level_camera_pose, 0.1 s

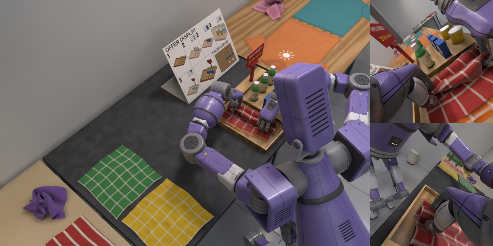R 331 1221 983, 0 100 0, -66 0 -75, 14, tips 15 31 124, 21 61 125, 4 58 125, -12 58 122. L 194 1221 1099, 0 100 0, -66 0 -75, 9, tips 15 -35 124, 21 -61 125, 4 -56 126, -12 -61 121. Base. Camera 1256, -2 77 64, 100 3 0
R583805496500600500434500425014t500500500i500500500m500500500r500500500 L549805525500600500434500425009t500500500i500500500m500500500r500500500 B500500500

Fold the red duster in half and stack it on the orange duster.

R583805496500600500434500425006t500504500i500496500m500495500r500495500 L549805525500600500434500425001t500496500i500504500m500506500r500504500
